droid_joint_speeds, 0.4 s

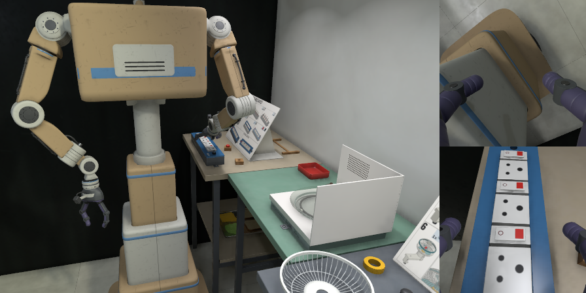R joints -28 14 -8 96 7 -10 104, 339 -318 940, 84 1 -55, 0 -100 -1, 101, tips 0 -59 146, 0 58 147. L joints -16 27 -67 73 -7 -44 -48, -56 225 755, -18 -2 -98, 53 84 -11, 58, tips 0 38 146, 0 -37 147. Torso joints 753. Base. Camera -1195 49 1454, 91 -26 -34, -27 -96 1

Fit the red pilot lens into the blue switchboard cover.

[-0.02, -0.09, 0.02, 0.06, 0.09, -0.07, -0.05, 0.32, 0.000, 0.030, 0.002, 0.000, -0.025, 0.000, 0.00, 0.00, 0.00, 0.01, 0.00, 0.00, 0.00, 0.53, 0.000, 0.000, 0.000, 0.000, 0.000, 0.000, -0.001, 0.000, 0.000, 0.000]
